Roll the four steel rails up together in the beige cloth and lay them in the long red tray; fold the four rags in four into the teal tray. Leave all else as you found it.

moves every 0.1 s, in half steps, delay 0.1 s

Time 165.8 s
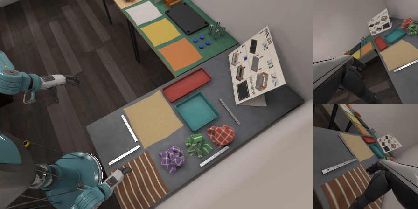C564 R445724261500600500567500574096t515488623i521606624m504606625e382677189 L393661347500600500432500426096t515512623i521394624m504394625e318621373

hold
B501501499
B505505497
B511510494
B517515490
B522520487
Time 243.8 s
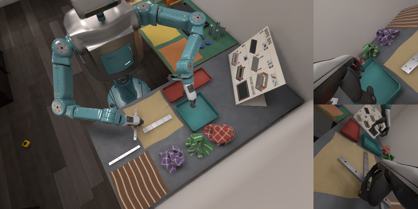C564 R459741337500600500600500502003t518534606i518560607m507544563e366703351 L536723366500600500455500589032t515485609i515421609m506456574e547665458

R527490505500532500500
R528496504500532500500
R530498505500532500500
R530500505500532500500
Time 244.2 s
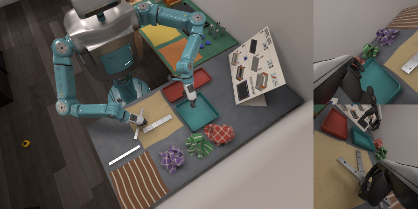C564 R464740338500600500598500481004t518534606i518560607m507545562e370704352 L536723366500600500455500589032t515485609i515421609m506456574e547665458

R531502503498530499500
R531502503498530499500
R533502504500532500500
R533502504500532500500
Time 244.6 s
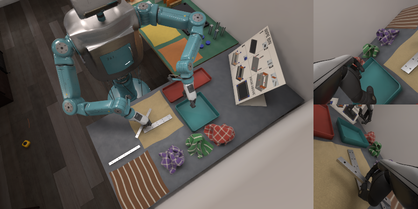C564 R471740339500600500591500459004t518534606i518560607m507545562e377707354 L536723366500600500455500589032t515485609i515421609m506456574e547665458

R532500501500532500500
R531500503500530500500e542502512
R531502503498530499500e544500513
R533502504498532499500e546500517
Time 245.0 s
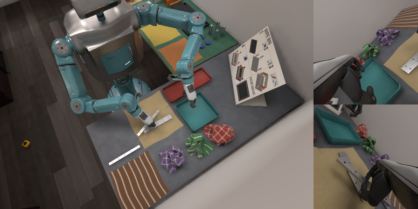C564 R478741339500600500579500438004t518534606i518560607m507545562e387709357 L536723366500600500455500589032t515485609i515421609m506456574e547665458

R533502504500532500500
R531502503500530500500
R529504502498528499500
R527508502498522499500
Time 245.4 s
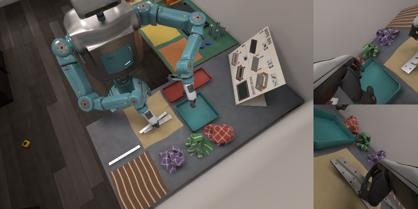C564 R485742340500600500562500422004t518534606i518560607m507545562e397709361 L536723366500600500455500589032t515485609i515421609m506456574e547665458

R521514504500516500500
R517520503500508500500
R512526503
R508526503
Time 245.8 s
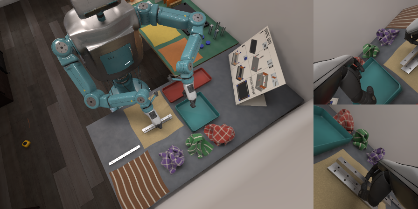C564 R490746340500600500552500415004t518534606i518560607m507545562e404709365 L536723366500600500455500589032t515485609i515421609m506456574e547665458

R506522501
R503518502
R502514501
R500512500
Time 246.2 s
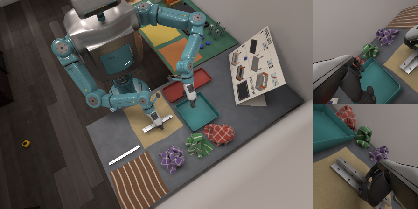C564 R491751341500600500552500415004t518534606i518560607m507545562e405710367 L536723366500600500455500589032t515485609i515421609m506456574e547665458

R500510500
hold
hold
R500500500
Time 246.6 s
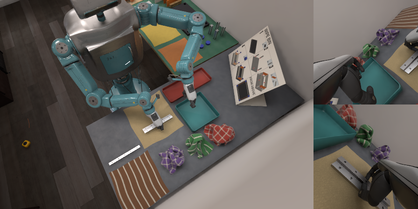C564 R491752341500600500552500415004t518534606i518560607m507545562e405710367 L536723366500600500455500589032t515485609i515421609m506456574e547665458

hold
hold
R497500501500504500500
R496498502500506500500
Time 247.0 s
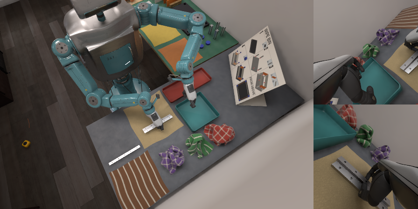C564 R491752341500600500551500414004t518534606i518560607m507545562e405710367 L536723366500600500455500589032t515485609i515421609m506456574e547665458

hold
hold
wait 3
R500500500t500503499i500497499
Rt500501500i500499500
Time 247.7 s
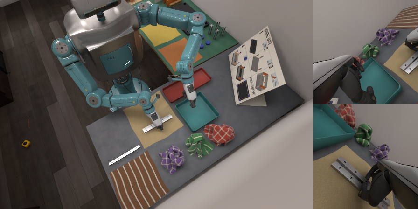C564 R491752341500600500550500413004t518534606i518560607m507545562e405711367 L536723366500600500455500589032t515485609i515421609m506456574e547665458

Rt500499500i500501500
Rt500498500i500502500
Rt500498500i500502500
Ri500502500
